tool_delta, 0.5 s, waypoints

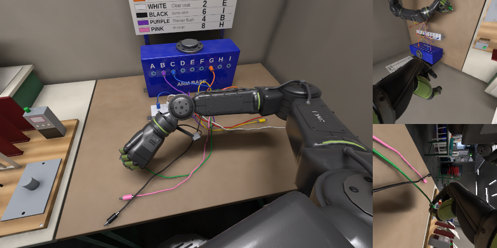R -167 439 243, -73 67 13, -22 -5 -97, 2, tips 16 34 124, 16 58 125, 7 45 62, -10 43 55, -22 42 50. L -417 23 399, -37 59 72, -84 -54 1, 14, tips 15 -26 124, 15 -68 126, 6 -43 74, -10 -40 66, -21 -39 60. Base. Head -26 49. Camera 506, 0 75 66, 100 0 0

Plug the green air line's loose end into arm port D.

R468397425529484557498t501513496i502487495m500500499r500500500l500500500 L499499500500500500499t501501500i500500500m500500500r500500500l500500500 B500500500 E501500
